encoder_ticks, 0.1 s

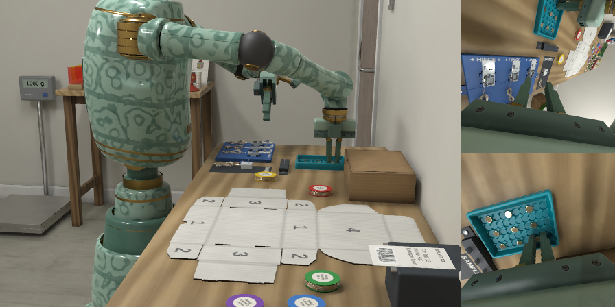R joints 96 14 -114 62 -103 79 -66, 586 -119 838, 0 0 -100, 100 0 0, 11. L joints 61 45 -65 125 101 -69 -92, 387 32 946, 0 -72 -70, 0 -70 72, 29. Torso joints 303. Base. Camera 517 -1731 1252, -13 96 -24, 99 13 0
3139,2212,748,2759,880,2945,1299,11,2741,2556,1308,3465,3196,1268,997,29,303,0,0,2048

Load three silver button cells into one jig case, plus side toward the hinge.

3145,2215,748,2767,881,2950,1300,9,2741,2556,1308,3465,3196,1268,998,29,303,0,0,2048
